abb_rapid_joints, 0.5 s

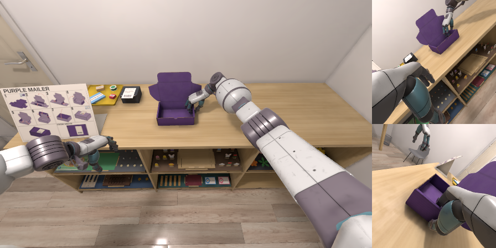R joints 70 8 -44 30 86 -76 -95, 850 -45 31, 7 13 -99, -12 98 12, 8, tips 22 44 153, 30 73 155, 6 71 153. L joints 7 83 -27 130 37 -42 47, 465 362 100, 0 0 -100, -97 25 0, 90, tips 21 -3 153, 30 -113 155, 5 -113 154. Torso joints 554. Base. Head 0 48. Camera 126 0 712, 67 0 -75, 0 -100 0
T_ROB_R: MoveAbsJ [70.0,8.4,-43.6,30.0,85.9,-76.3,-95.0], vmax, fine, tool0;
T_ROB_R: g_MoveTo 8.2;
T_ROB_R: Set_thumb [22.1,43.6,153.2];
T_ROB_R: Set_index [30.4,73.1,154.9];
T_ROB_R: Set_middle [5.8,71.4,153.2];
T_ROB_L: MoveAbsJ [7.0,83.4,-27.1,130.0,36.7,-42.4,46.6], vmax, fine, tool0;
T_ROB_L: g_MoveTo 90.1;
T_ROB_L: Set_thumb [21.3,-2.7,153.2];
T_ROB_L: Set_index [29.9,-113.2,154.6];
T_ROB_L: Set_middle [5.5,-113.1,154.4];
Set_torso [553.9];
Set_base [0.0,0.0,0.0];
Set_head [0.2,48.3];

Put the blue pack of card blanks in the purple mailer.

T_ROB_R: g_MoveTo 16.2;
T_ROB_R: Set_thumb [21.9,38.4,153.2];
T_ROB_R: Set_index [30.4,77.7,154.9];
T_ROB_R: Set_middle [5.8,76.6,154.2];
T_ROB_L: g_MoveTo 89.9;
T_ROB_L: Set_thumb [21.4,-2.6,153.2];
T_ROB_L: Set_index [29.8,-113.5,154.5];
T_ROB_L: Set_middle [5.5,-113.3,154.4];
